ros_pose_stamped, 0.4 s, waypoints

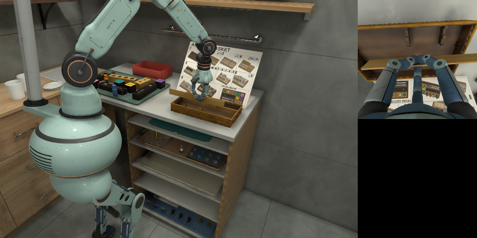R 376 -321 909, 3 4 -100, 56 83 5, 1, tips 0 -6 146, 6 3 146, -10 6 147. Base. Camera -613 -718 1390, 77 40 -50, 47 -88 2
pose: {position: {x: 0.3760, y: -0.3207, z: 0.9090}, orientation: {x: 0.290, y: 0.957, z: 0.023, w: 0.008}}
gripper: {position: 0.0007}
thumb: {thumb_x: 0.0000, thumb_y: -0.0065, thumb_z: 0.1464}
index: {index_x: 0.0063, index_y: 0.0031, index_z: 0.1461}
middle: {middle_x: -0.0096, middle_y: 0.0064, middle_z: 0.1469}
base: {forward: 0.0000, left: 0.0000, turn_left: 0.000}

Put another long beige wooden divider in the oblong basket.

pose: {position: {x: 0.3618, y: -0.3761, z: 0.9079}, orientation: {x: 0.290, y: 0.957, z: 0.020, w: 0.012}}
gripper: {position: 0.0000}
thumb: {thumb_x: 0.0000, thumb_y: 0.0038, thumb_z: 0.1410}
index: {index_x: -0.0060, index_y: -0.0033, index_z: 0.1387}
middle: {middle_x: 0.0051, middle_y: -0.0026, middle_z: 0.1380}
